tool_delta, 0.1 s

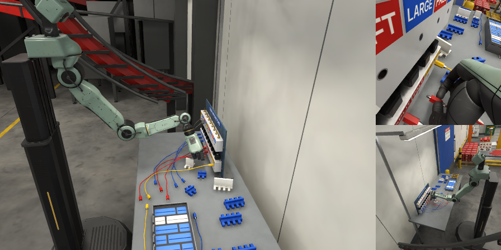R 94 828 1294, 30 93 23, 16 19 -97, 0, tips 22 42 129, 24 67 131, 8 54 76, -13 52 67. Base. Camera 885, 0 43 90, 100 -1 0

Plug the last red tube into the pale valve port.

R510501503500497497500t501505498i501494497m500500500r500500500 B500500500
